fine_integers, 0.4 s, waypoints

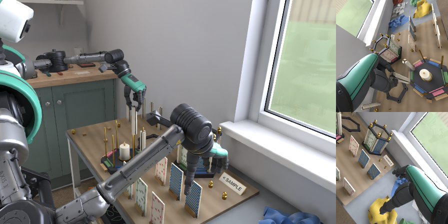R 469 -437 237, 0 2 -100, 89 46 1, 96, tips 15 -12 123, 21 106 124, 4 106 125, -13 107 122, -28 104 102. L 501 68 234, -1 1 -100, -60 80 1, 7, tips 15 -30 124, 16 -61 125, 7 -43 65, -10 -41 57, -20 -38 56. Base. Camera 119 -873 637, 46 80 -38, 87 -48 4
46866,-43743,23728,-16308,-26754,-248,9600,1497,-1210,12304,2111,10572,12422,395,10638,12530,-1255,10676,12160,-2816,10441,10220,50149,6773,23437,9870,-29816,-221,668,1515,-3041,12381,1579,-6071,12502,681,-4347,6455,-965,-4099,5739,-2042,-3780,5593,0,0,0

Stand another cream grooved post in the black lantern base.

46803,-43763,23661,-16376,-26784,-240,9600,1492,-1200,12307,2113,10562,12425,393,10631,12533,-1256,10666,12164,-2815,10434,10224,49877,6694,16437,9562,-29927,-209,0,1677,-4754,11857,1840,-4381,11858,673,-4347,6445,-979,-4110,5682,-2008,-3869,5549,14,-20,-1
